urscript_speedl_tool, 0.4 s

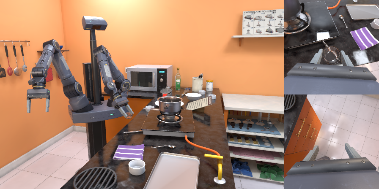R -596 360 1128, 4 91 -42, -99 0 -11, 88. L -95 449 1296, 57 72 -38, -53 -2 -85, 59. Base. Camera 1430, 0 24 97, 100 1 0

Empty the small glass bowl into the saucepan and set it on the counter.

speedl(in_tool([-0.001, 0.000, -0.001, 0.00, 0.00, 0.00]), a=5) # right
rq_move(51) # right
speedl(in_tool([-0.028, 0.032, 0.024, 0.01, 0.02, 0.06]), a=5) # left
rq_move(133) # left
set_base([0.000, 0.000, 0.000])
